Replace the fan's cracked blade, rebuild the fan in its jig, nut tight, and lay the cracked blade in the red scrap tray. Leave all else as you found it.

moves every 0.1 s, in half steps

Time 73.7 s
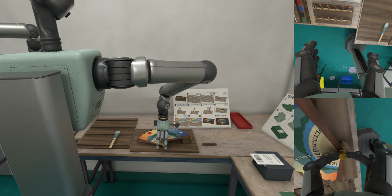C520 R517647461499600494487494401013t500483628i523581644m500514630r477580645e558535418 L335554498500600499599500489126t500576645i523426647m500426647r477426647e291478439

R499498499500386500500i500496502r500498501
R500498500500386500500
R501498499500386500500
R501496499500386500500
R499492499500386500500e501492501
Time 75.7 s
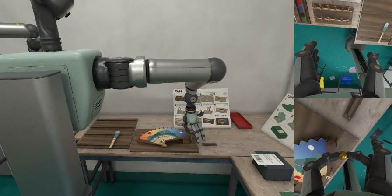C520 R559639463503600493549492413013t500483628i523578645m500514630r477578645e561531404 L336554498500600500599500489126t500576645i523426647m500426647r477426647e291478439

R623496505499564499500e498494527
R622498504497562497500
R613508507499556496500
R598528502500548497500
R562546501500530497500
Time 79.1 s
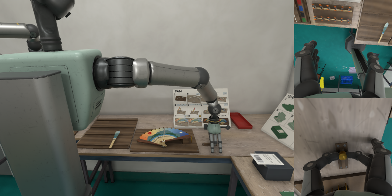C520 R594661465499600490490490401013t500483628i523578645m500514630r477578645e554543427 L336554498500600499599500489126t500576645i523426647m500426647r477426647e291478439

hold
hold
Rt500504498m500494497
Rt500501499m500498499
Rt500499500m500500501
Rm500501500
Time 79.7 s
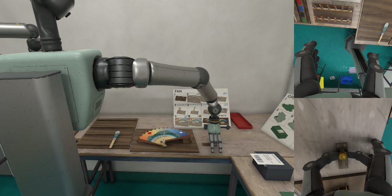C520 R594661465499600490490490401015t500482628i523578645m500515631r477578645e554543427 L336554498500600499599500489126t500576645i523426647m500426647r477426647e291478439

Rt500499500
Rt500499500m500501499
Rt500497500m500502499
hold
Rm500501500
Rt500500501i500511494m500501500r500511494
Ri500514492m500501501r500516490
Ri500514492r500518489
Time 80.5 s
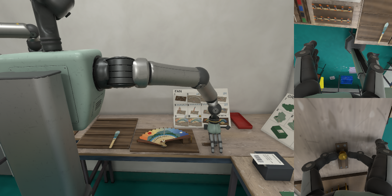C520 R594661465499600490490490401021t500480629i523588640m500518630r477590639e554543427 L336554498500600500599500489126t500576645i523426647m500426647r477426647e291478439

Ri500513491r500513491
R497492500i500511491r500509493
R496474499i500508493
R497452497i500505496r500504496
R496430496i500503498
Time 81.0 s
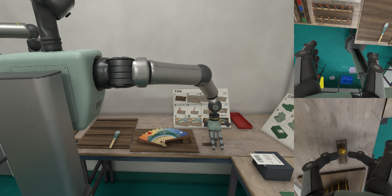C520 R594654466500600491491491401021t500480629i523602630m500518631r477599632e556540424 L336554498500600499599500489126t500576645i523426647m500426647r477426647e291478439

R487418496500506500500r500504496
R455428494501520501500r500502498
R421448494501534501500
R395474491503546500500
R383492492503552500500
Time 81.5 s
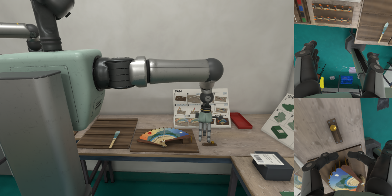C520 R577640464498600493463493407021t500480629i523603629m500518631r477598633e560532408 L336554498500600499599500489126t500576645i523426647m500426647r477426647e291478439

R376500491503556500500r500503498
R376500493503556500500
R377498492503556500500r500504496
R374498492503556500500r500503497
R376500491503556497500
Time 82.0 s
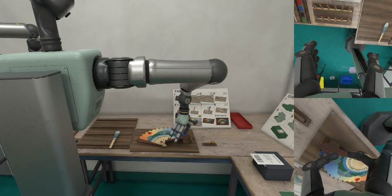C520 R543640463498600498422497437021t500480629i523603629m500518631r477601630e561532402 L336554498500600499599500489126t500576645i523426647m500426647r477426647e291478439

R378500491503556497500
R381498493501556499500e497502542
R391502495500550497500e494504557
R426516497500534497500e491508554
R459528495500520500500
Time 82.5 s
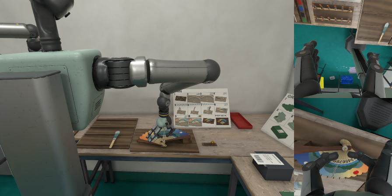C520 R517642462501600499403500474021t500480629i523603629m500518631r477602629e559533412 L335554498500600499599500489126t500576645i523426647m500426647r477426647e291478439

R484518496
hold
R500498497
hold
hold
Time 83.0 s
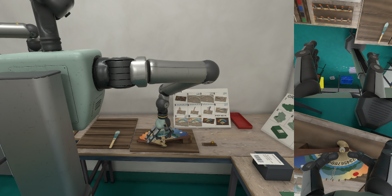C520 R516644461500600500403500476021t500480629i523603629m500518631r477602629e559534414 L335554498500600500599500489126t500576645i523426647m500426647r477426647e291478439

R500504500
R501506499
R500508497
R500508497
R500506497
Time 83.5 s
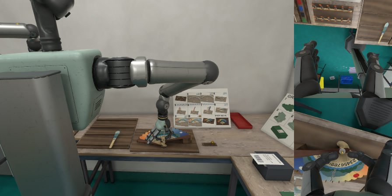C520 R516646461500600500403500476021t500480629i523603629m500518631r477602629e559535415 L335554498500600499599500489126t500576645i523426647m500426647r477426647e291478439

R500506497
R500506497
R500506500
R500506500
R499508499
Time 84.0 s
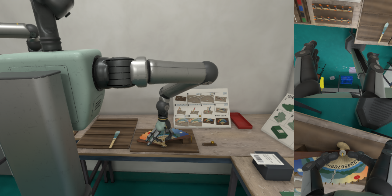C520 R516648462500600500403500476021t500480629i523603629m500518631r477602629e559535415 L335554498500600500599500489126t500576645i523426647m500426647r477426647e291478439

R499508499
R499498499
hold
hold
hold
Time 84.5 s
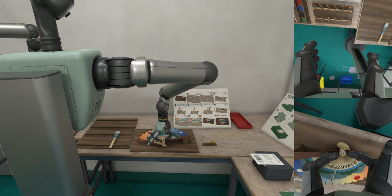C520 R516648462500600500403500476021t500480629i523603629m500518631r477602629e558536416 L335554498500600499599500489126t500576645i523426647m500426647r477426647e291478439

hold
Rt500499500
Rt500501500m500499500
Rt500504500m500496500
Rt500505500m500495500
Rm500495500
Rt500504500m500495500
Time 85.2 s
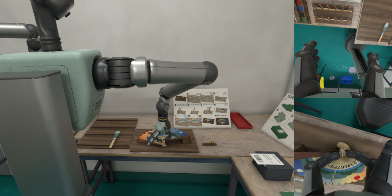C520 R516648462500600500403500476012t500484629i523603629m500514631r477602629e558536416 L335554498500600499599500489126t500576645i523426647m500426647r477426647e291478439

Rm500495500
Rt500498500m500498500
R500500497t500500499i500499501m500497498r500499501
R500500497t500501498i500496503m500496497r500495504
R500490497t500503499i500494505m500496498r500494505
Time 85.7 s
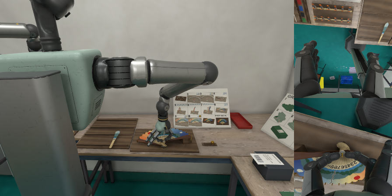C520 R516648461500600500403500476010t500484629i523600632m500511630r477600632e558536415 L335554498500600499599500489126t500576645i523426647m500426647r477426647e291478439

R499478499i500494505r500494505
R501464499500498500500i500494505r500494505
R510456499500494500500t500503498i500494504r500493505
R544466502500478500500i500497502r500494504
R586486505500456500500
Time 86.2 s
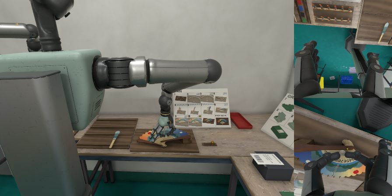C520 R523640462500600500406500465010t500484629i523592638m500512631r477590638e560533410 L335554498500600499599500489126t500576645i523426647m500426647r477426647e291478439

R616496507500440500500i500497502r500496502
R626500508500436500500
R626500508501436499500
R624498507501434499500
R624496507501434499500
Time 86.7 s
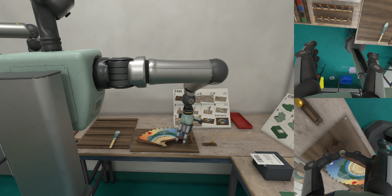C520 R557640464500600500443499418010t500484629i523589639m500512631r477587640e561531400 L336554498500600500599500489126t500576645i523426647m500426647r477426647e291478439

R622498507501434499500
R616506507501438499500
R612514508501440499500
R583536505500456497500e495510549
R542558503500476497500e491514548
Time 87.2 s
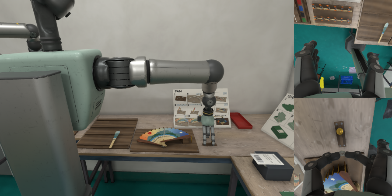C520 R583645466499600500486499401010t500484629i523589639m500512631r477587640e560533407 L336554498500600500599500489126t500576645i523426647m500426647r477426647e291478439

R516560502e491516540
R503554497500498497500
R499534499
R497512497
hold
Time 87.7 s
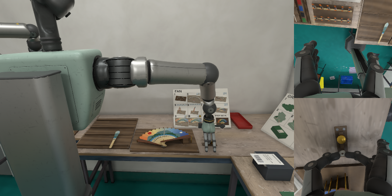C520 R585657466500600499490499401010t500484629i523589639m500512631r477587640e559537414 L336554498500600500599500489126t500576645i523426647m500426647r477426647e291478439

hold
hold
R496502499
R496506499
R497506497
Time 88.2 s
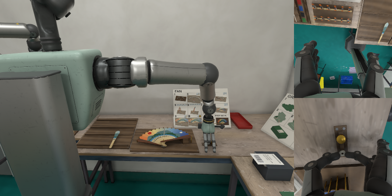C520 R585658466500600500490500401010t500484629i523589639m500512631r477587640e559537414 L336554498500600499599500489126t500576645i523426647m500426647r477426647e291478439

R499506499
R499506499
R499506499
R499506499
R499496499
